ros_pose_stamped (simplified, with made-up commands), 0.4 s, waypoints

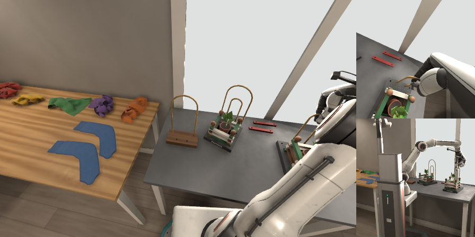R 518 -476 224, -27 9 -96, 89 -36 -28, 0, tips 21 56 176, 24 74 178, 9 62 97, -14 58 86, -30 57 78. Base. Camera 23 158 689, 71 3 -70, 4 -100 0
pose: {position: {x: 0.5178, y: -0.4764, z: 0.2238}, orientation: {x: -0.821, y: -0.554, z: 0.088, w: 0.112}}
gripper: {position: 0.0000}
thumb: {thumb_x: 0.0210, thumb_y: 0.0562, thumb_z: 0.1757}
index: {index_x: 0.0235, index_y: 0.0741, index_z: 0.1781}
middle: {middle_x: 0.0092, middle_y: 0.0625, middle_z: 0.0969}
ring: {ring_x: -0.0138, ring_y: 0.0584, ring_z: 0.0859}
little: {little_x: -0.0303, little_y: 0.0572, little_z: 0.0775}
base: {forward: 0.0000, left: 0.0000, turn_left: 0.000}

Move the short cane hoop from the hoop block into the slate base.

pose: {position: {x: 0.5020, y: -0.4727, z: 0.2223}, orientation: {x: -0.821, y: -0.553, z: 0.088, w: 0.113}}
thumb: {thumb_x: 0.0209, thumb_y: 0.0588, thumb_z: 0.1754}
index: {index_x: 0.0247, index_y: 0.0710, index_z: 0.1771}
middle: {middle_x: 0.0092, middle_y: 0.0625, middle_z: 0.0970}
ring: {ring_x: -0.0139, ring_y: 0.0583, ring_z: 0.0860}
little: {little_x: -0.0298, little_y: 0.0573, little_z: 0.0776}
